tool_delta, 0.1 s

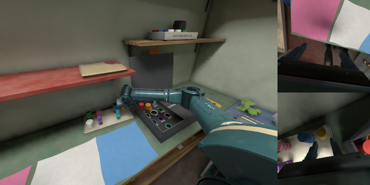R -99 433 555, -18 82 54, 94 -1 33, 41. L -390 289 15, 0 100 0, 84 0 55, 110. Base. Head -33 30. Camera 499, 0 50 87, 100 0 0

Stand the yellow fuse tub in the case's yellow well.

R506500506500500500500 L500500500 E500501
